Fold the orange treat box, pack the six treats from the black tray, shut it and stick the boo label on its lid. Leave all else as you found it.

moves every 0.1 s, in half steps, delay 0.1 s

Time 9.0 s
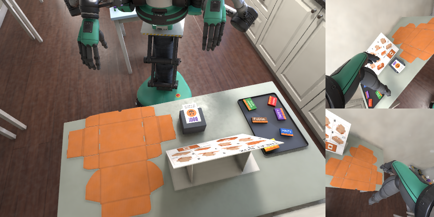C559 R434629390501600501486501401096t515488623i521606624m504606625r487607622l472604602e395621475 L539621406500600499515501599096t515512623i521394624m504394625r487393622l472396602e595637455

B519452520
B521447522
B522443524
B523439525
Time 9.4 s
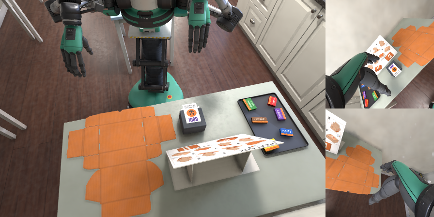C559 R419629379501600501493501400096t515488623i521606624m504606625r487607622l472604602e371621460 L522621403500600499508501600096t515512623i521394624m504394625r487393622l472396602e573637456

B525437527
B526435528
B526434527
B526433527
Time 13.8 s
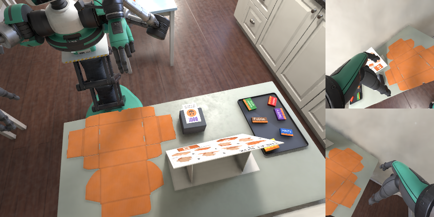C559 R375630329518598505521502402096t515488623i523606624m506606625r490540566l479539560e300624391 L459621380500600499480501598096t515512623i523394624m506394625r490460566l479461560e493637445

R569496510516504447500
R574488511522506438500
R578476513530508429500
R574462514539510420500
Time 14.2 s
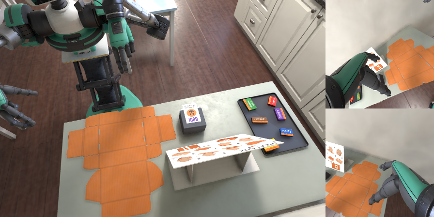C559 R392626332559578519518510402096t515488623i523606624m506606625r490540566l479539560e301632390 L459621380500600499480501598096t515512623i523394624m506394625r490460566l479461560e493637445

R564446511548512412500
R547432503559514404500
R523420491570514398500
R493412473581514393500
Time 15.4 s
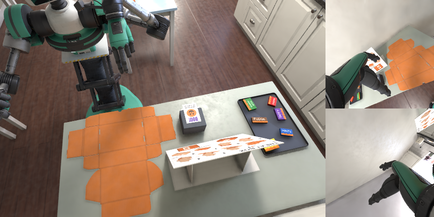C559 R384590308510411456593524471096t515488623i523606624m506606625r490540566l479539560e312668394 L459621380500600499480501598096t515512623i523394624m506394625r490460566l479461560e493637445

R566554502560492443500e548520502
R571576506566492451500e547518503
R569594507570494457500e545516505
R558616505576498463500e539514506
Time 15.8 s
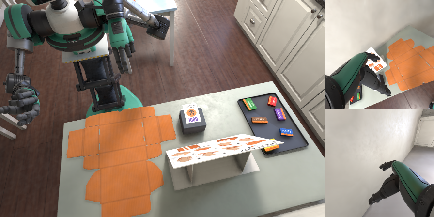C559 R397607308483444419598499481096t515488623i523606624m506606625r490540566l479539560e322672395 L459621380500600499480501598096t515512623i523394624m506394625r490460566l479461560e493637445

R537640500583504465500e531514510
R512660496587512467500e521514509
R490678497590520470500e514516510
R473684507590526475500e507518510
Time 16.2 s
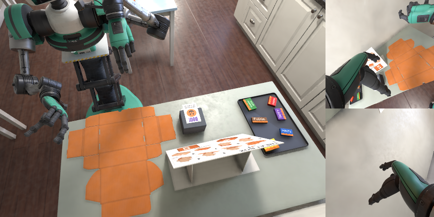C559 R400645307469509405594491468096t515488623i523606624m506606625r490540566l479539560e327676397 L459621380500600499480501598096t515512623i523394624m506394625r490460566l479461560e493637445

R465680523588528479500e505516511
R460668541585532481500e504514509
R456654551584538480500e503512508
R450634550582546473500e501506504
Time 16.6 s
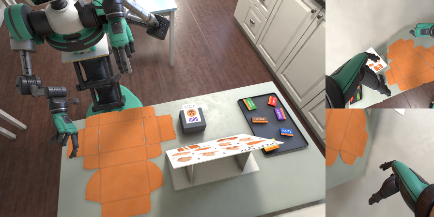C559 R391684317456567441583506445096t515488623i523606624m506606625r490540566l479539560e327680399 L459621380500600499480501598096t515512623i523394624m506394625r490460566l479461560e493637445

R447600536573552465500e500500500
R450564513558554461500e497494495
R457538499545552463500e495490493
R466520490534548466500e495488493
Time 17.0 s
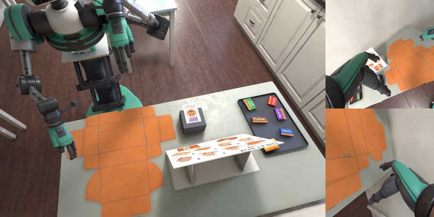C559 R381702324465594495559518421096t515488623i523606624m506606625r490540566l479539560e326679399 L459621380500600499480501598096t515512623i523394624m506394625r490460566l479461560e493637445

R475512489525542470500e495490493
R479508491520534476500e494494495
R483504490516528481500e495496496
R487502492511520485500e498496497
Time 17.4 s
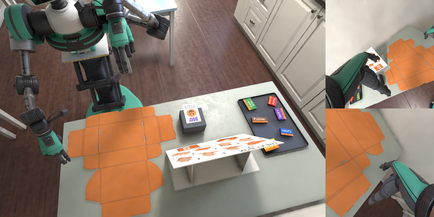C559 R377704322485597518540523411096t515488623i523606624m506606625r490540566l479539560e325677398 L459621380500600499480501598096t515512623i523394624m506394625r490460566l479461560e493637445

R492502496507512490500e497496500
R496500498504506495500e499498498
hold
hold
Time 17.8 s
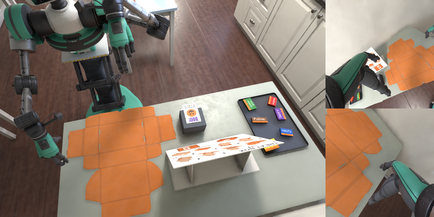C559 R376705322491597523535524410096t515488623i523606624m506606625r490540566l479539560e325677398 L459621380500600499480501598096t515512623i523394624m506394625r490460566l479461560e493637445

hold
hold
L500500497
L505506487498502501500
L515518462500506503500e493522490
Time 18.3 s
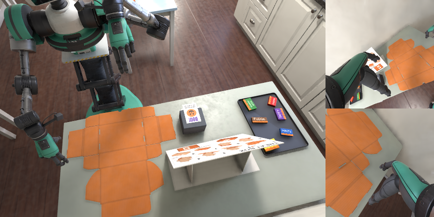C559 R376704322491597523535524410096t515488623i523606624m506606625r490540566l479539560e325677398 L459621380500600499480501598096t515512623i523394624m506394625r490460566l479461560e493637445

L531536436499510506500e485540479
L548562412500512507500e481556477
L564594397500512507500e477570477
L578630395502510503500e470580482
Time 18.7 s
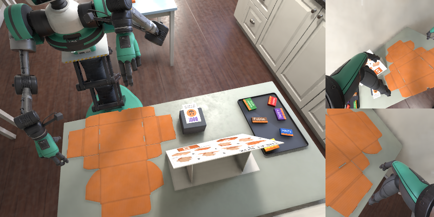C559 R376705322491597523535524410096t515488623i523606624m506606625r490540566l479539560e325677398 L467632364495600500488500599096t515512623i523394624m506394625r490460566l479461560e489648440

L587668408504508499500e466590490
L589698432509508496500e464592498
L581714459514508492500e465588506
L567706487516506491500e468578513
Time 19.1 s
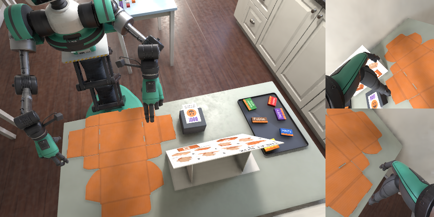C559 R376705322491597523535524410096t515488623i523606624m506606625r490540566l479539560e325677398 L486670347495600507494493600096t515512623i523394624m506394625r490460566l479461560e481667438

L551678506514506492500e473564517
L533630516510504493500e479546515
L517572513507502495500e487526509
L506524505
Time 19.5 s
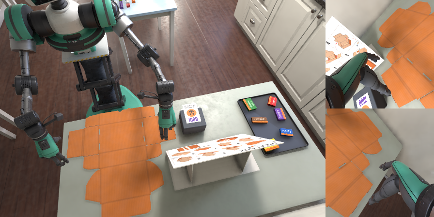C559 R376704322491597523535524410096t515488623i523606624m506606625r490540566l479539560e325677398 L496704348499599517498483598096t515512623i523394624m506394625r490460566l479461560e476676441

hold
hold
hold
R501546502t500504501i500493501m500496500e485508506 L503548473499500498500t500496501i500507501m500504500
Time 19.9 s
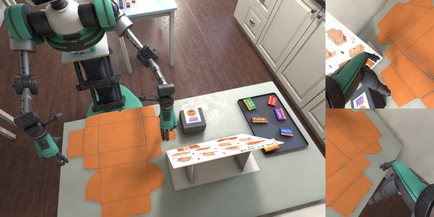C559 R376705322491597523535524410096t515488623i523606624m506606625r490540566l479539560e325677398 L496705348499598518498482598096t515512623i523394624m506394625r490460566l479461560e476677441

R501588502t500509501i500487501m500491500e482518513 L508588450t500491501i500513501m500509500
R497570500t500511501i501486501m500488500 L505566462t500489501i501514501m500512500
Rt500513500i501488500m500488500 L501520484t500487500i501512500m500512500
Rt500512500i500489500m500488500 Lt500488500i500511500m500512500
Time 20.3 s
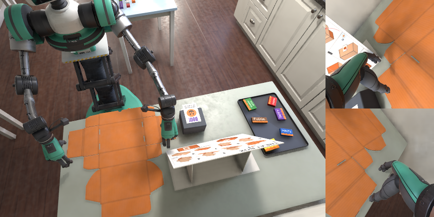C559 R376717322491597523535525410081t515498624i524592626m506596625r490540566l479539560e322680399 L497718341499598518498482598081t515502624i524408626m506404625r490460566l479461560e472674435

R500498503t500513500i500490500m500488500 L501498504499500498500t500487500i500510500m500512500
Rt500507500i500496500m500490500 Lt500493500i500504500m500510500
Rt500505500i500497500m500495500 Lt500495500i500503500m500505500
Rt500503500i500498500m500499500l500500499 Lt500497500i500502500m500501500l500500499
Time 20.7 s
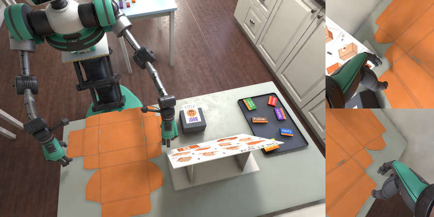C559 R376717322491597522535524410056t515511624i524581626m506582625r490540566l479539560e322680399 L497717341500599517498483598056t515489624i524419626m506418625r490460566l479461560e472675436

R501502502t500501500i500499500m500499500 L500502500t500499500i500501500m500501500
R499522508t500504500i500498500m500497500 L496522505t500496500i500502500m500503500
R498546514500502500500t500501500i500501500m500499500 L493546510t500499500i500499500m500501500
R495548511 L496550508500502500500i500499500
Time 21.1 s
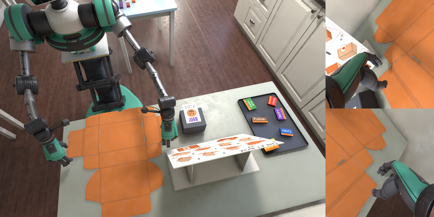C559 R376721323491597523535524410051t515514624i524580626m506580625r490540566l479539559e322682401 L497721342500598517498483598051t515486624i524420626m506420625r490460566l479461559e472677437

R498536504i500501500 L500536503i500499500
R500520500 L498520501
hold
hold
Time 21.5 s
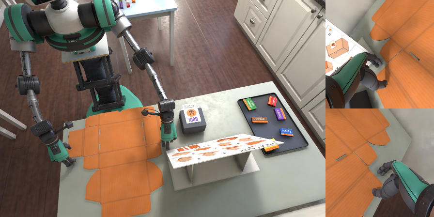C559 R375727324491597523535524409052t515514624i524581626m506581625r490540566l479539559e322684402 L496726342500599516498484599051t515486624i523421625m506420625r490460566l479461559e471678437

hold
Li501498500
hold
R500500497 Lm501500500
Li501497501
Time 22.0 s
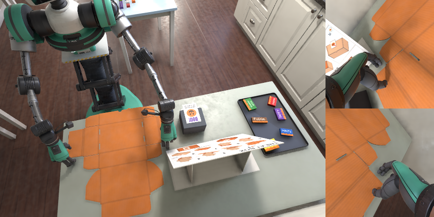C559 R375727324491597523535524409052t515514624i524581626m506581625r490540566l479539559e322684402 L496726342500599515498485599051t515486624i523421625m506420625r490460566l479461559e471678437

hold
hold
R502508499 L500512503i501496501
R502514499
R500512500
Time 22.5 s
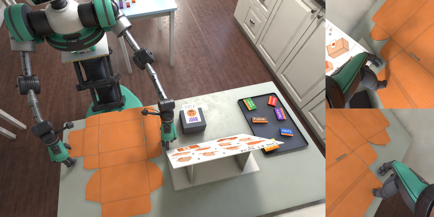C559 R375728324492597522535524409052t515514624i524580625m506580625r490540566l479539559e322684402 L496726342500599515498485599051t515486624i524421626m507420625r490460566l479461559e471678437

hold
Li501496500
hold
R500508500 Li501495500
R500504500 L500506503
R500500503m501500500 L498502504
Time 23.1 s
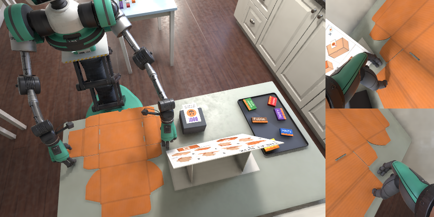C559 R375728324492597522535523409052t515514624i524580625m506580625r490540566l479539559e322684403 L496726342500599516498484599052t515486624i524420625m507420625r490460566l479461559e471678437

R503500510i500501500 L491500509
R506500518 L482502516
R493500515 L472502515
R476500507m499500500 L464502511i500501500
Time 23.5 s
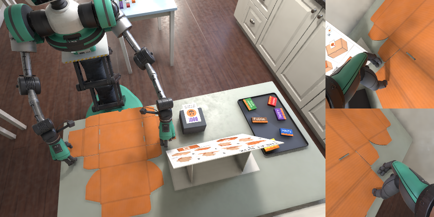C559 R375728326491597522535524409052t515514624i524581625m507580625r490540566l479539559e320686404 L493726344501599516498484599053t515486624i524416626m507420625r490460566l479461559e471681441

R463500500500498500500 L455504505503498500500
R455500493 L448504500i500502500
R453502492 L447504498i500501500
R451502493501498502500 L448504500501500502500i500501500
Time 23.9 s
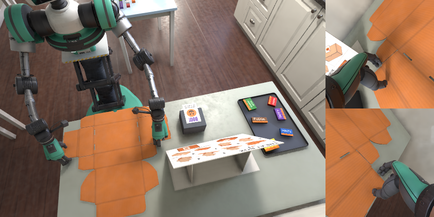C559 R366728326491597522535524410052t515514624i524581625m506580625r490540566l479539559e314686405 L483726344500599517497483599052t515486624i523419625m507420625r490460566l479461559e469685442

R451500493 L447502501501498502500
R453498492500498500500i500499500 L448502500i501500500
R453500492 L447502498
R451502490 L447502498
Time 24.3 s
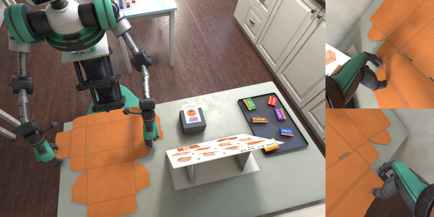C559 R356728324491597522537524410052t515514624i524580625m506580625r490540566l479539559e309686406 L472726344500599517496483598051t515486624i523420625m507420625r490460566l479461559e466688443

R451502493500498500500 L448502500500498500500
R452500495 L448504500
R451498493 L448502500
R453500492500498500500 L450502502i501499501
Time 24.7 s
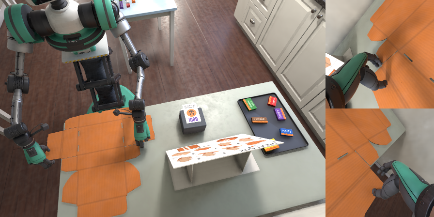C559 R345728322491597522538524410052t515514624i524580625m506580625r490540566l479539559e303686407 L462726344500599516495484599051t515486624i524420625m507420625r490460566l479461559e462690443

R457500494 L454502501
R466500500 L462504505503498500500
R479500508 L474504511
R489496513 L486500515
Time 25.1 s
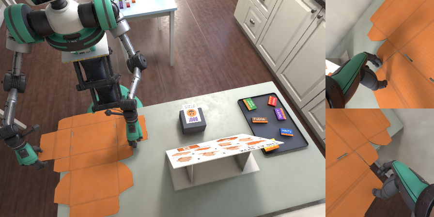C559 R338728322491597522538524411052t515514624i524580625m506580625r490540566l479539559e299685409 L454726345499599517493483598052t515486624i524420626m507420625r490460566l479461559e459692443

R493470505 L499480508i501499500
R495444493 L507456495
R495430486 L511440487i500500499
R495434486 L511442487i499501499
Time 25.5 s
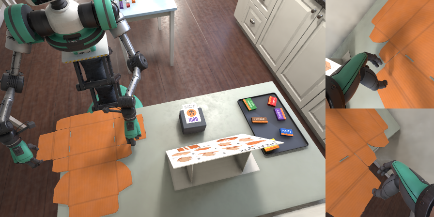C559 R336718321490597522538524411052t515514624i524580625m506580625r490540566l479539559e298683407 L454718345499598517494483598052t515486624i525419626m507420625r490460566l479461559e460690441

R499458491 L507464493
L500488497
hold
hold
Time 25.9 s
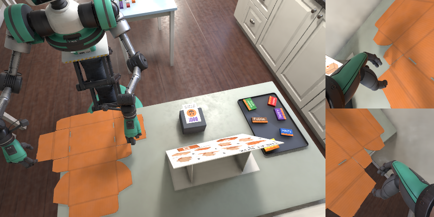C559 R336713320490597522538524411052t515514624i524580625m506580625r490540566l479539559e298680405 L455713344499598518494482598051t515486624i524420625m507420625r490460566l479461559e461688439

R525492541487500495500t500497500i500503500m500503500 L466504500497524502500t500503500i500497500m500497500
R552486583473502490500t500495500i500505500m500505500e450548570 L430510498493548505500t500504500i500496500m500496500
R559486603469502488500i500505500 L414512500491556504500t500504500
R560486602471502487500t500497500 L416510499491556504500
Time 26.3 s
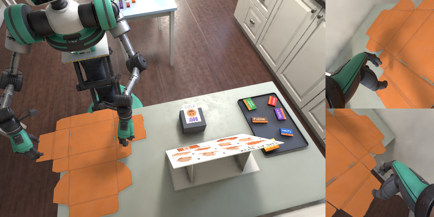C559 R345711334496600506539507408060t515510624i524584625m506584625r490540566l479539559e290688417 L443715343502599513522487597058t515490624i524416625m507416625r490460566l479461559e459689439

R561486599471502487500 L417512498492558506500
R563488598471502487500 L419514497492558506500
R560492602468500486500 L417514498492556506500
R559498603468498486500 L416512499492556506500e485486479
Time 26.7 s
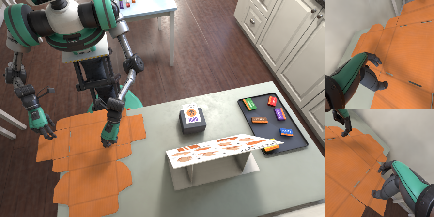C559 R358708354506598482537481409062t515509624i524585625m506585625r490540566l479539559e284696434 L425718342503600506561494579059t515490624i524416625m507416625r490460566l479461559e454689436

R549512600467496484500 L418512499492556506500e491476474
R539528595467490484500 L427512498493552505500e493472470
R527546593466484483500 L454508498496532505500e498482480
R521556588467482484500
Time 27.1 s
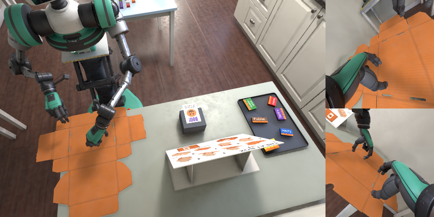C559 R367713374520589459539454420062t515509624i524585625m506585625r490540566l479539559e279697460 L409720341501600500585499552059t515490624i524416625m507416625r490460566l479461559e453684431

R513538560479486491500
hold
R501504502
hold
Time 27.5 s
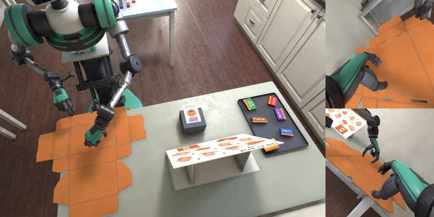C559 R369717382526584452541445427062t515509624i524585625m506585625r490540566l479539559e277695471 L410720341500600500585500552059t515490624i524416625m507416625r490460566l479461559e453684431

R500502500
hold
R500500503
R500500503
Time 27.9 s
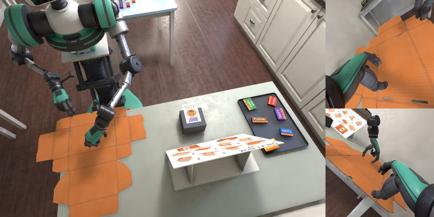C559 R369718382526584452541446427062t515509624i524585625m506585625r490540566l479539559e277695471 L410720341500600500585500552059t515490624i524416625m507416625r490460566l479461559e453684431

hold
hold
L496522501
L492544503
L495544503
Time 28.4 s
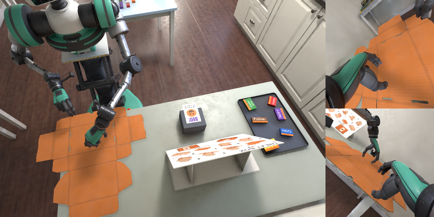C559 R369718382526584452541446427062t515509624i524585625m506585625r490540566l479539559e277695472 L409722341500600500585500552059t515490624i524416625m507416625r490460566l479461559e452685431

L498530501
L501526502
Lm499498501
Li500498501
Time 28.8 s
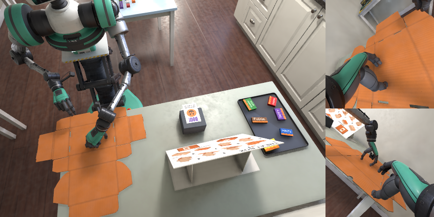C559 R369717382526584452541445427062t515509624i524585625m506585625r490540566l479539559e277695472 L408726341500600499585501552059t515491624i524417625m507418625r490460566l479461559e451686431

Lm499497501
R500506497 Li500497501
R494530499 L504522502m500496501
R492556499 L504520502i500496501m500496501
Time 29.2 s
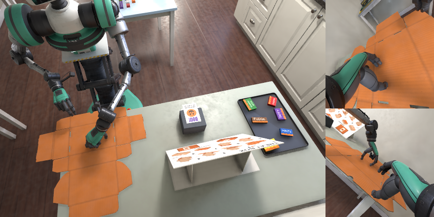C559 R369718382526584452541445427062t515509624i524585625m506585625r490540566l479539559e277695472 L408726341499600499585501552059t515491624i523418625m506417625r490460566l479461559e451686432

R495564496 L501518502t500499501m500496501
R500558493
R503534480 Li501496500
R507510468
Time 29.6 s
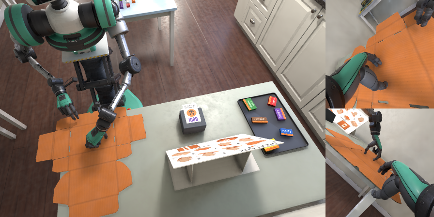C559 R368731382526584452541446427062t515509624i524585625m506585625r490540566l479539559e282697476 L408726341499600499585501552059t515490625i523417626m506415625r490460566l479461559e451686432

R506502461 Li501495500
R506500464 L501520502
R504498478 Lt500501499i500497499m500499500
R501496492500498500500 Lt500496499i500502499m500503499r500499499
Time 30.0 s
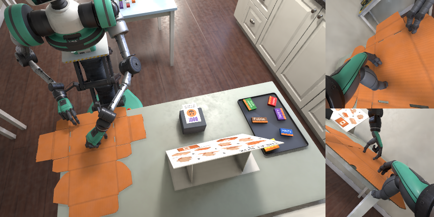C559 R369732375526584452541445427062t515508624i524585625m506585625r490540566l479539559e283699470 L408726341499600499585501552059t515490625i524417626m506415625r490460566l479461559e451686432

R499480496e486492483 Lt500489499i500505499m500507499r500500497l500500497
R499462496t499503500e480488480 Lm500506500l501500497
R501452494e482488478 Lt501491500i500503500m500503500r500500497
R503448493t499504500e484490474 L501518502t501495500i500502501m500498501r500500497l501499498
